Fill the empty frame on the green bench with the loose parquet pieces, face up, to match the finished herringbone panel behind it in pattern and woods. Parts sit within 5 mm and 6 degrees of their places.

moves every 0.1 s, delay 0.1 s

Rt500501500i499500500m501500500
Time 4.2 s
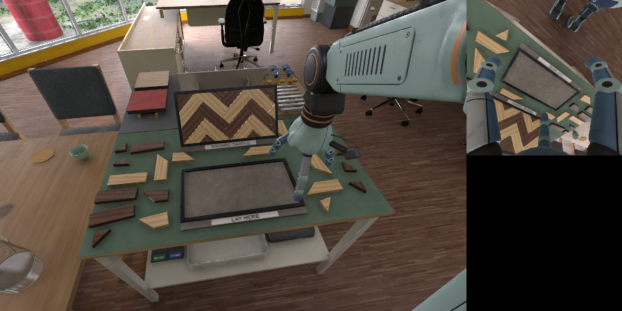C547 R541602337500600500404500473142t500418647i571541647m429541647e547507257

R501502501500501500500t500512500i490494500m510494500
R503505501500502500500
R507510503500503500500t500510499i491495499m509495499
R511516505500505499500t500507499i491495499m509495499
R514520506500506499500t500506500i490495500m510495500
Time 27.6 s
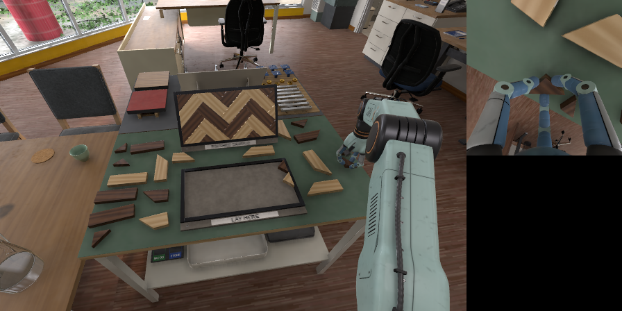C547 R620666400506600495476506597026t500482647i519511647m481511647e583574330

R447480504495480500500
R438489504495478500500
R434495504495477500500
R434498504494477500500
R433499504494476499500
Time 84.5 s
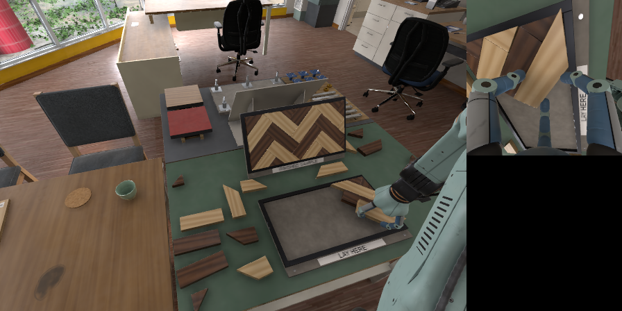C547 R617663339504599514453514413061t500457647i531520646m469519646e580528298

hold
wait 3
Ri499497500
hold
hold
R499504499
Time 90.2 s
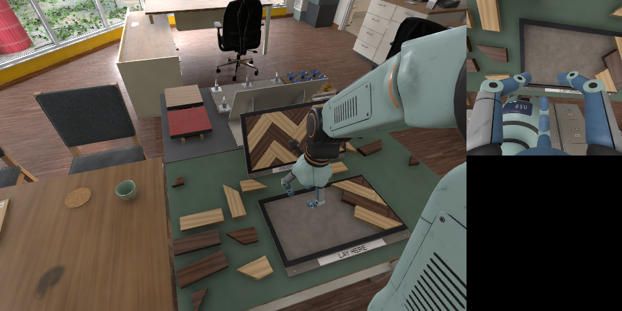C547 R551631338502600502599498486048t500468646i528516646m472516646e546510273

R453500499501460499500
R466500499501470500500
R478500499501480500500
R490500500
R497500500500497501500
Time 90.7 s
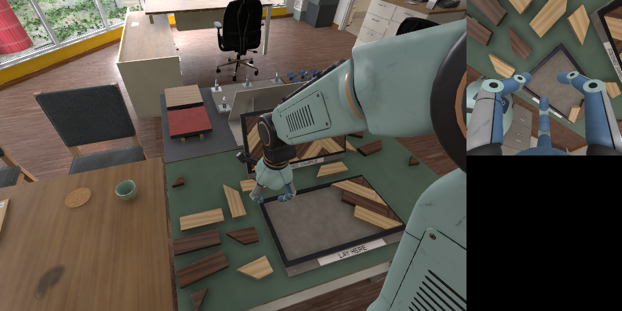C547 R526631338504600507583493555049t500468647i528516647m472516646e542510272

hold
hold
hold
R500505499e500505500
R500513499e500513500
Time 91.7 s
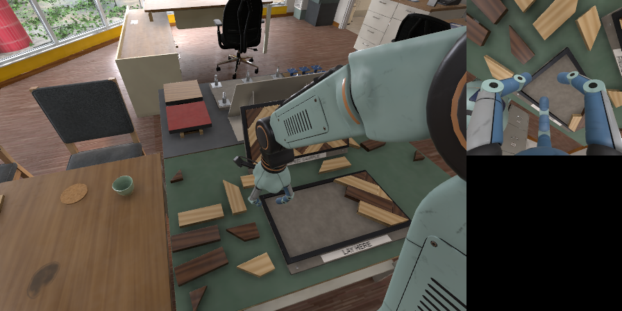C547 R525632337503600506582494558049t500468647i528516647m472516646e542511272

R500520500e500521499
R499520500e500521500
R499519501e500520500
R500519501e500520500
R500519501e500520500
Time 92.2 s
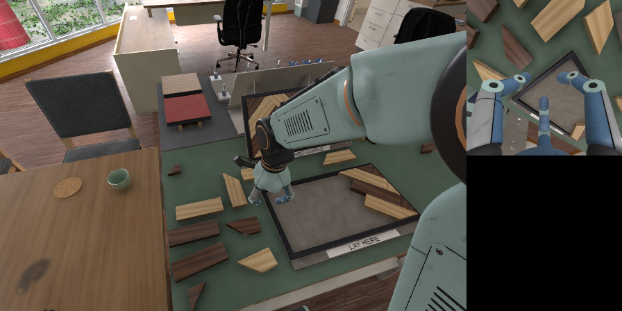C547 R525632337503600506582494558049t500468647i528516647m472516646e542512271

R500518500e500519499
R500514500e501518496
R500507500e501511496
hold
hold
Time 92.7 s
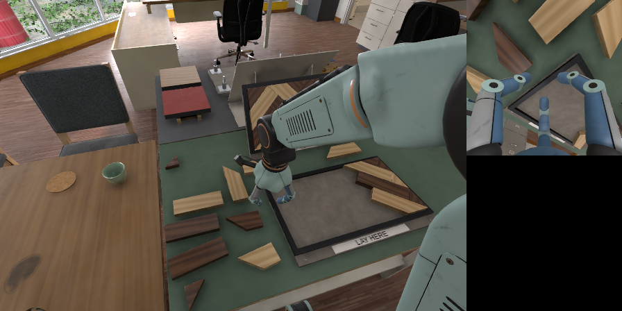C547 R526630336503600506582494558049t500468647i528516647m472516646e543511269

hold
hold
R494501494
R487501486
R476501473
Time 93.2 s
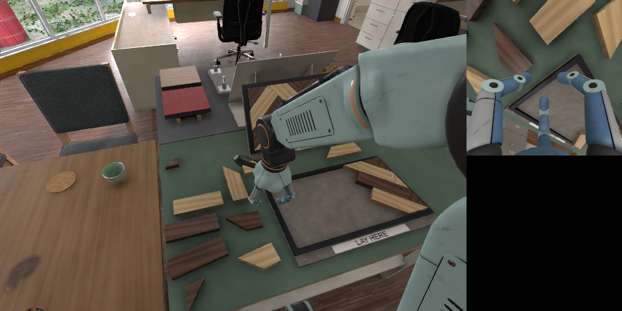C547 R525630335503600506582494558049t500468647i528516647m472516646e543511269

R466500462
R460500455
R457500452500501500500
R456500452
R457501452
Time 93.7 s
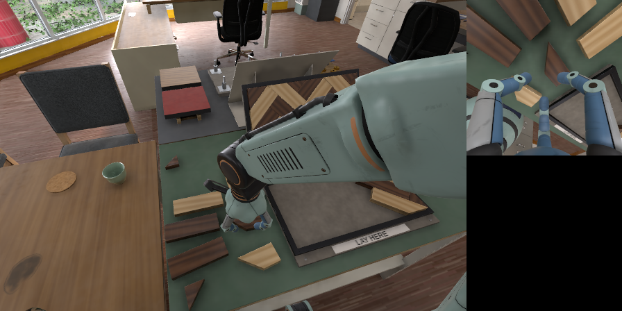C547 R509630318504600507582493557049t500468647i528516647m472516646e544509261

R457501452
R456503452499500501500
R459511455
R465519461
R475518472
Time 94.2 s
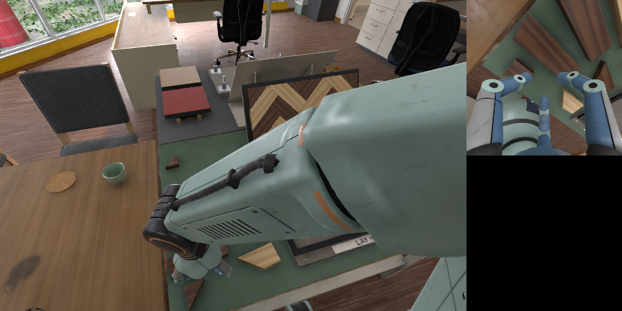C547 R483632290505600508582492557049t500468647i528516647m472516646e538510262

R485512484
R493507492
hold
hold
hold
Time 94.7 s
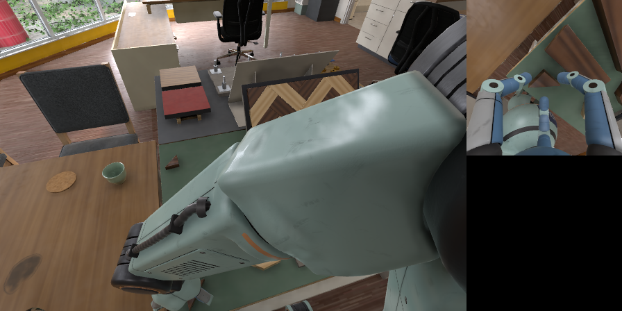C547 R475638281504600507582492557049t500468647i528516647m472516646e530512264

hold
hold
hold
R502505501500499500500t500505500i496497500m503498501
R504510501
R503513500t500505500i496497500m504498500
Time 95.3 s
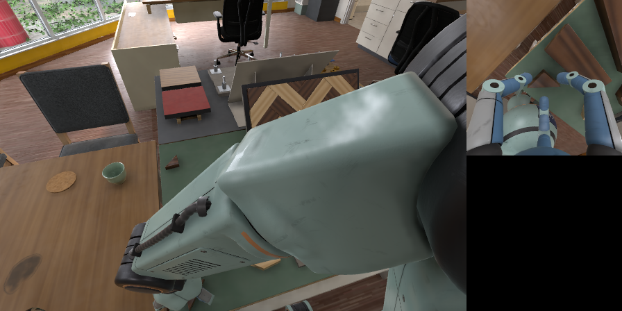C547 R476639282504600507582493557047t500469647i528516647m472516646e530512264

R501513500t500505500i495498500m505498500
R500509500t500505500i495498500m505498500
R500505500t500505500i495498500m504498500
Rt500505500i496497500m505497500
R500501500t500505500i496497500m505497500
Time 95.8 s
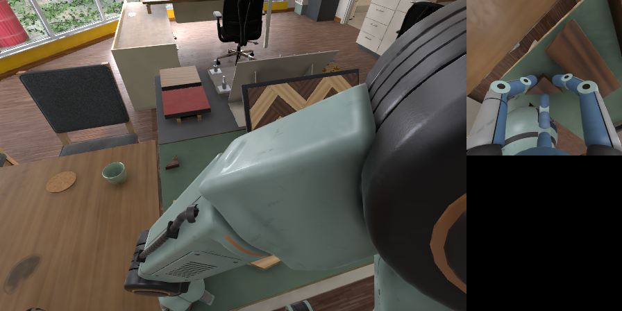C547 R476644282504600507581493558030t500478647i520512647m479512647e526513266

Rt500505500i496497500m505497500
Rt500502499i497498499m503498499
R500499500t500504498i495497497m506496497
R500493500
R501484501m505497497
R508475504500501500500i495498498
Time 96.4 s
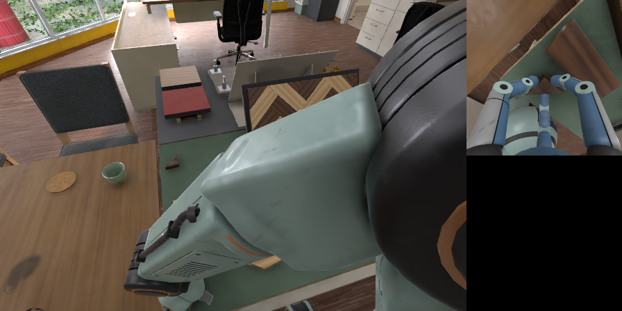C547 R477643282504600507581493558025t500480647i518510646m481511647e527513265

R518470509500503500500
R533470518501507500500
R546475526502510499500
R554485529502511499500
R558494529503511499500
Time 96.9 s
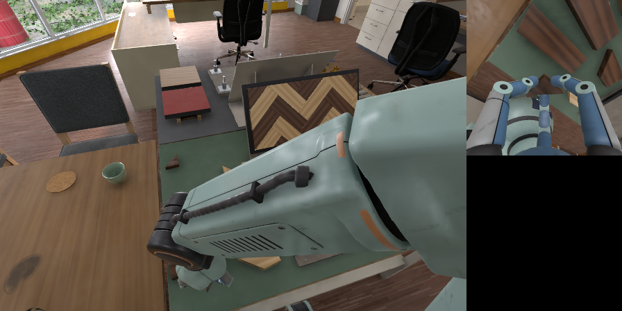C547 R490629289504600508587493550025t500480647i518510646m481511647e546508258

R561499529503511499500
R561500528503511498500
R562500527503511498500
R562499526503511498500
R563499525503511498500
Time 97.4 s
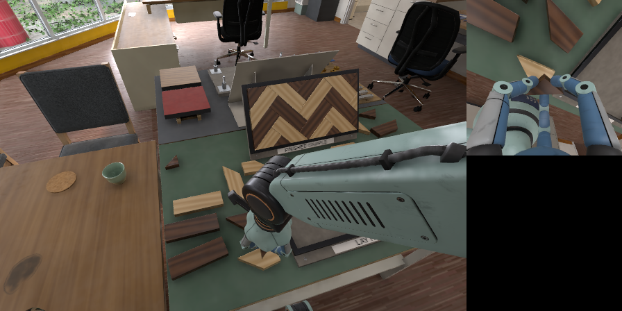C547 R523627304506599511595491530025t500480647i518510646m481511647e555507244

R564500524503511498500
R564500522503511497500
R564500521503511497500
R565500521503512497500
R566500519502512497500
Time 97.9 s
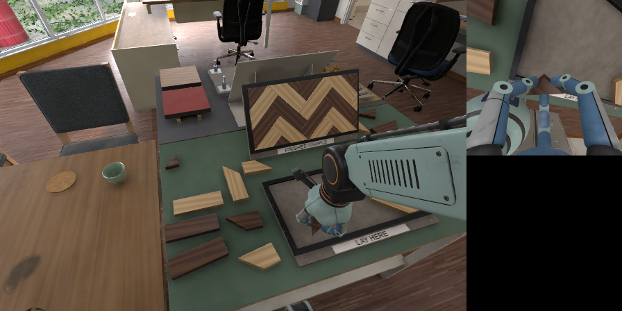C547 R557626316509599514599489510025t500480647i518510646m481511647e546507243

R566500517502511497500
R566500516502511497500
R566500515502511497500
R566502513502511497500
R561510511502511497500
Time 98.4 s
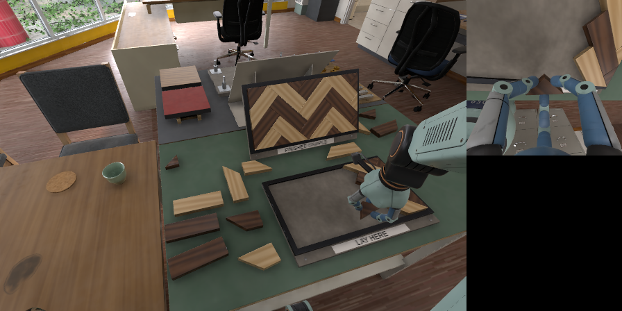C547 R592626325515598514598487488025t500480647i518510646m481511647e548509260

R553517509502510497500t500504498i495499499
R538517506501507497500
R524512503501504498500
R511506502501502498500
hold
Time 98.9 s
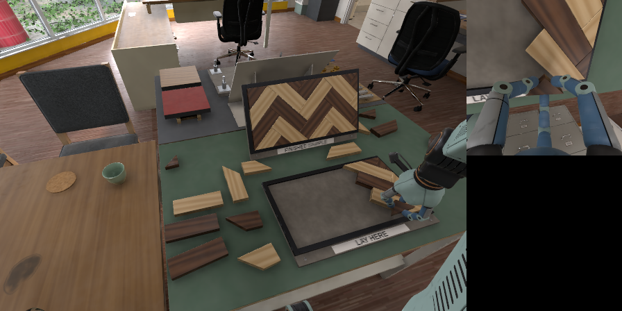C547 R616632329519597514595485474026t500481646i518511647m481511647e559513274

R500501500
hold
hold
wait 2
R497500500503499501500
R494499499505499502500
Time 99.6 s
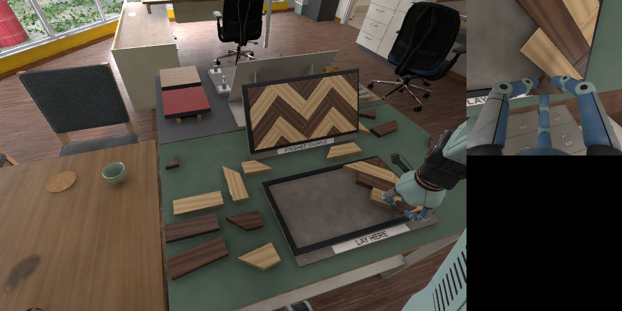C547 R618633329521597514595484473026t500481646i518511647m481511647e560513275

R496502499504499502500
R499507500t500503499i495497498
R500510500
R500510500
R500510500
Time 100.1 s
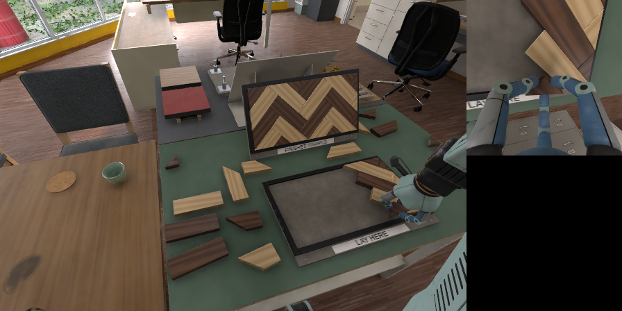C547 R616635329518596520596487474026t500481646i518511647m481511647e560513275

R500510500
R501507500
R502504500
R503503500
R503502500
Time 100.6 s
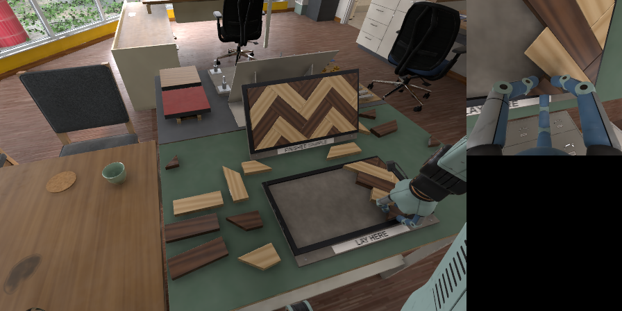C547 R617640329518596520596487473026t500481647i518511647m481511647e562515277

hold
hold
hold
Rt500502499i498499499m503499499
Rt500501500i500501500m501500500
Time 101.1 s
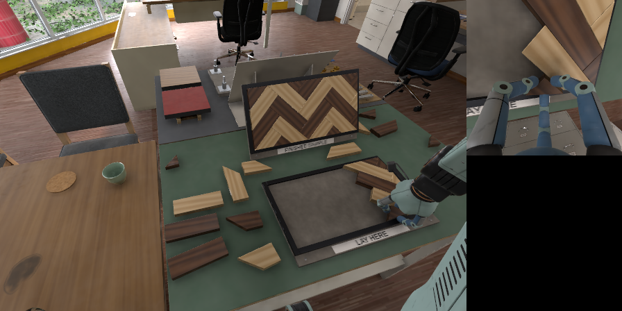C547 R617640329518596520596487473025t500481647i518510647m481511647e563515278

Rt500498500i502501500m498501500
Rt500495500i504502500m496502500
Rt500495500i504502500m496502500
hold
Rm497501500
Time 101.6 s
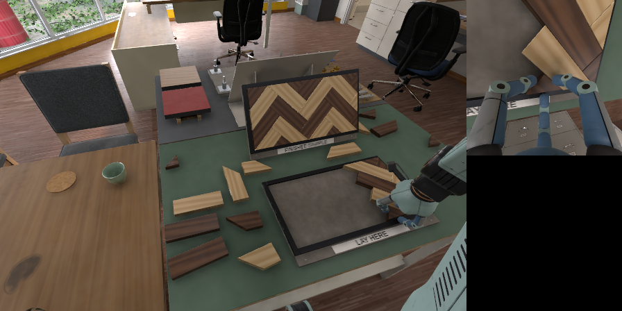C547 R617640329518596520596487473033t500476647i521512647m478513647e563515278

Rm497501500
R501498500
R501496500
R500492500t500499500m501499500
R499487500m502499500
R500485500
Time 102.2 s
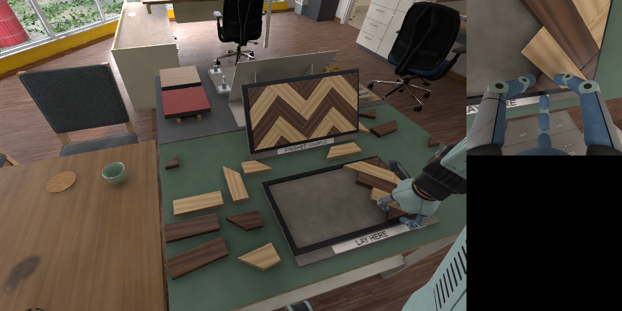C547 R617638329518596520596487473037t500475647i523513647m475514647e562514277

R501487500
R500492500
hold
hold
R500500500
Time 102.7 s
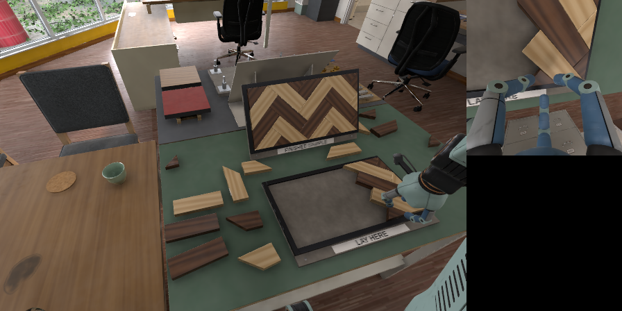C547 R617633329518596520596487473036t500474647i523513647m477513646e560513274

hold
R496498502500498500500t500488500i510506500m490506500
R488495506500494500500t500478500i518511500m482511500
R473492512498486501500
R457489519497478501500
R445490524497473502500
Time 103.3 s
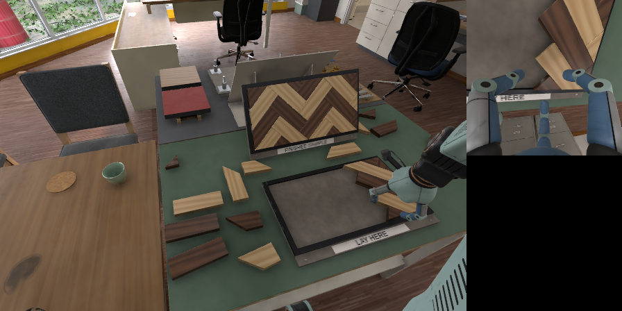C547 R609630333515597520599487489074t500454647i538522647m461523647e557512272

R439496526496471502500
R437500526495471501500
R435501527496470501500
R434501527496470501500
R434501527495470501500
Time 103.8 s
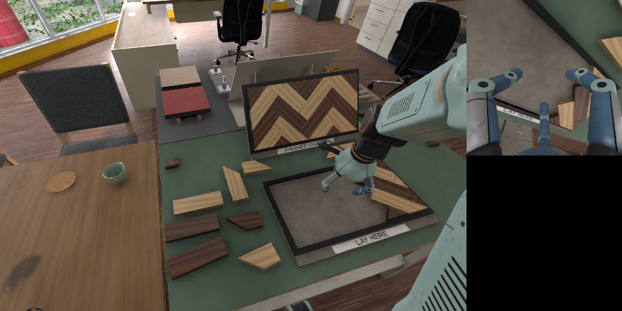C547 R575628347504598517590489543079t500452647i541524647m459524646e551512272

R435501527496470500500
R436501528496470500500
R437501528496470500500
R436501530496470499500
R440507531497472498500
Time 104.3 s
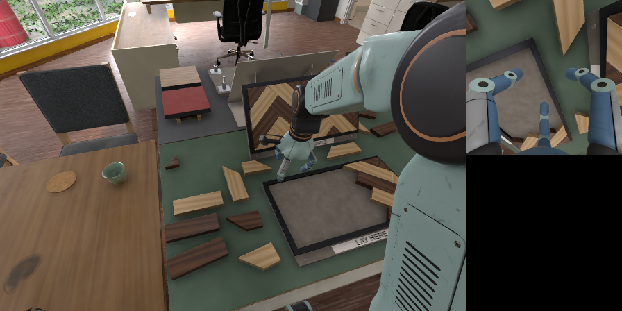C547 R540629363498600509553493585079t500452647i541524647m459524646e545517284

R447518532498473498500
R461523528499478499500
R477520522499485500500
R490513513500492500500
R497506505
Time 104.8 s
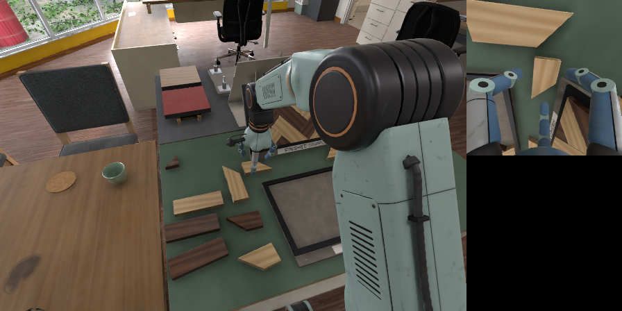C547 R519637377500600504516496599079t500452647i541524647m459524646e536530301

R499501501501499501500
hold
R500500500500500500500
hold
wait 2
R501505500t500505500i496497500m504497500
